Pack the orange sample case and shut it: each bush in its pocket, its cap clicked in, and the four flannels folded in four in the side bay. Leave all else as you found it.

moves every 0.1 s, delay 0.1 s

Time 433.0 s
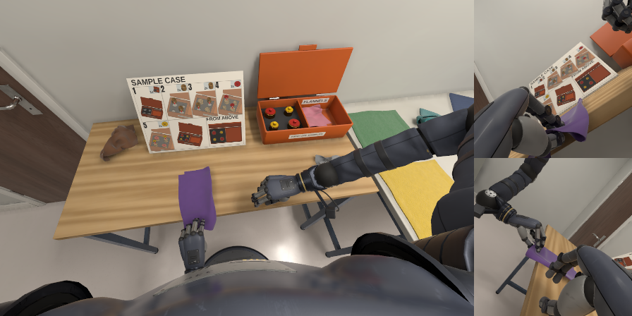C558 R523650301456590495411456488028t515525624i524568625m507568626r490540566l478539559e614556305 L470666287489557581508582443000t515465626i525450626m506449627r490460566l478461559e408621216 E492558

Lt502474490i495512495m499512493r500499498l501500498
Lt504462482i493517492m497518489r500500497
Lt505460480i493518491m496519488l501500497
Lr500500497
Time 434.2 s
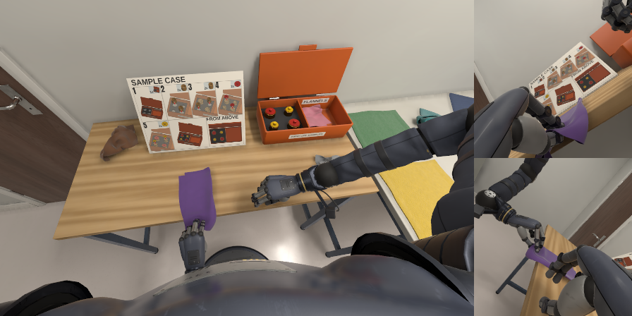C558 R523650301456590495411456488028t515525624i524568625m507568626r490540566l478539559e614556305 L470666287489557581508582443000t513464625i524453625m506450626r490459558l479460552e408621216 E492558

Ll500499499
Lr500499499
Li494517491r500499499l500499499
hold
Lr500499499
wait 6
L499493501496500500500
L499487503493500499500
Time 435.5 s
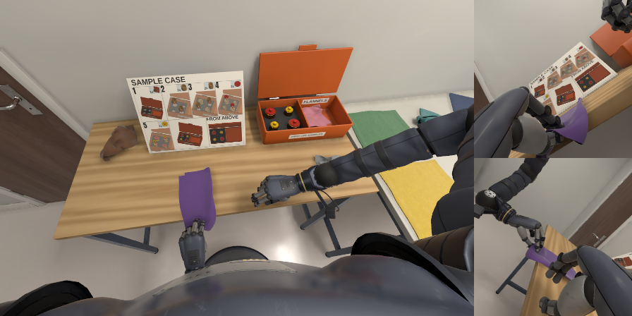C558 R523650301456590495411456488028t515525624i524568625m507568626r490540566l478539559e614556305 L470665287489559580508581442000t513464625i524452625m506450626r490457556l478459551e407620216 E492558

L499482504490499499500e488493500
L499480505489499498500
L499478507487499498500
L498479509486499498500
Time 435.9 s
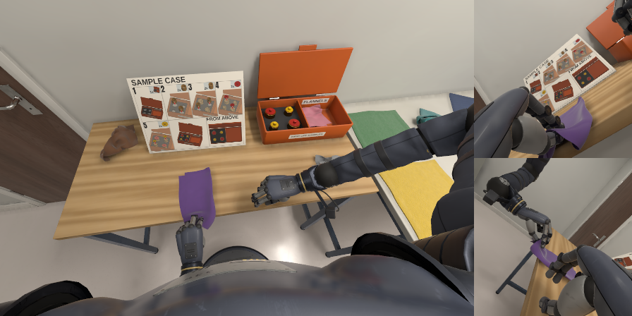C558 R523650301456590495411456488028t515525624i524568625m507568626r490540566l478539559e614556305 L469657289489571569511570429000t513464625i523453625m506450626r490457556l478459551e402617216 E492558

L498480512486500498500
L497482514486500498500
L497484515485500498500
L498485515485500498500
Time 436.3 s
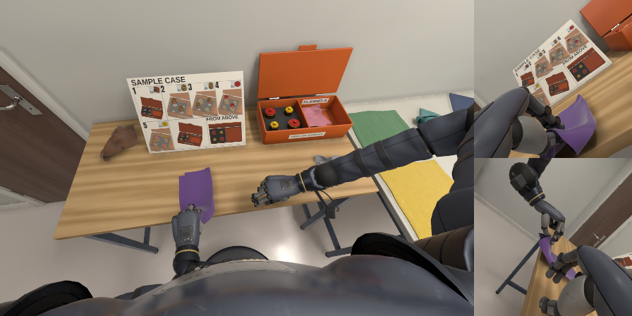C558 R523650301456590495411456488028t515525624i524568625m507568626r490540566l478539559e614556305 L468650294492585552513553416000t513464625i523453625m506450626r490457556l478459551e400616218 E492558

L498486514486500498500e500502517
L498489511488500498500
L499493506
L500498502498500499500
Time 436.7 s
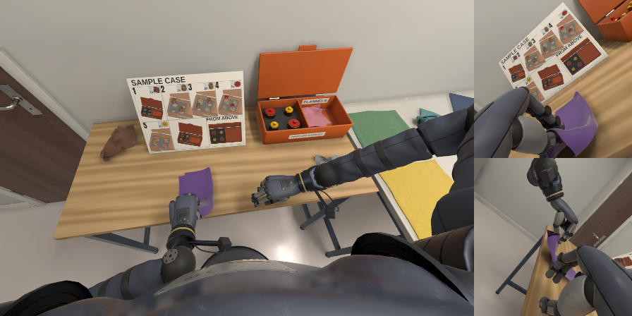C558 R523650301456590495411456488028t515525624i524568625m507568626r490540566l478539559e614556305 L468646298494592538514538409000t513464625i523453625m506450626r490457556l478459551e400617223 E492558

L500500500
hold
hold
hold
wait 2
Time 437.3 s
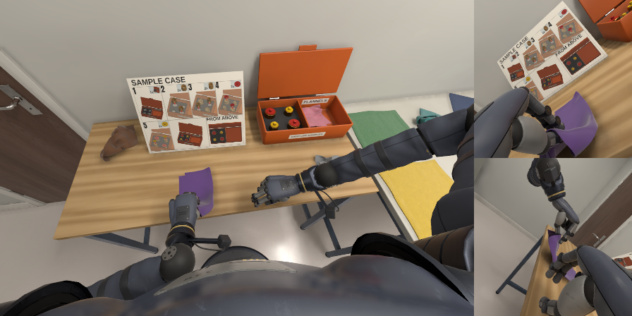C558 R523650301456590495411456488028t515525624i524568625m507568626r490540566l478539559e614556305 L468646298494593538514538409000t513464625i523453625m506450626r490457556l478459551e400617224 E492558

hold
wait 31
L499498506495500500500
L497497513489500499500
L497495518486500498500
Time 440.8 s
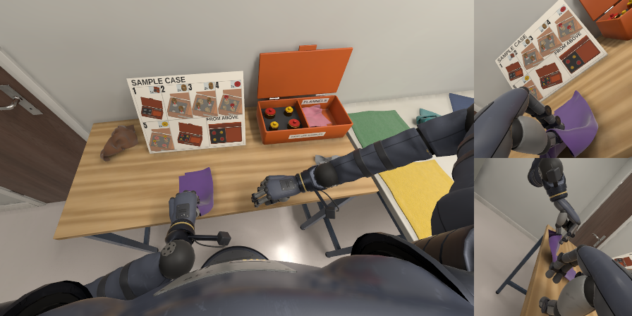C558 R523650301456590495411456488028t515525624i524568625m507568626r490540566l478539559e614556305 L467645301495595531514531406000t513464625i523453625m506450626r490457556l478459551e401618227 E492558

L497495520484500497500
L497495521483500497500
L496495520483500498500
L496497520484500498500e507500533
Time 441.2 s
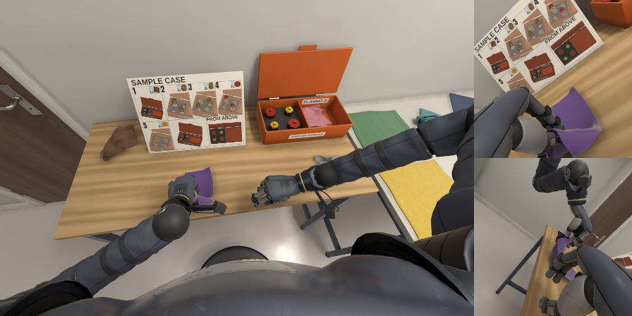C558 R523650301456590495411456488028t515525624i524568625m507568626r490540566l478539559e614556305 L466644308499600507515507401000t513464626i523453625m506451626r490457556l478459551e404619239 E492558

L496500521484500497500e507498532
L497502521483500497500e509498531
L497504521483500497500
L496505521483500497500
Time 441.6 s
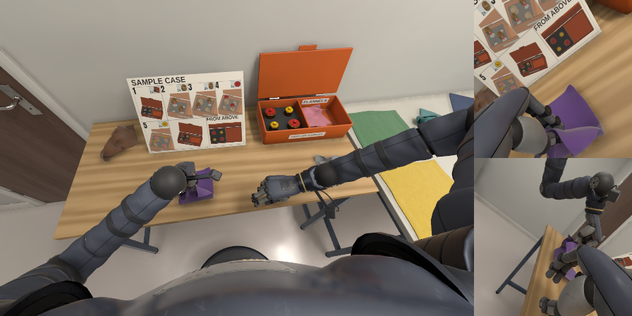C558 R523650301457590495411456488028t515525624i524568625m507568626r490540566l478539559e614556305 L465644316503598483515482403000t513464626i523453625m506451626r490457556l478459551e408619252 E492558

L496506521484500498500
L496508520484500498500
L497511519484500497500
L497513519484500497500
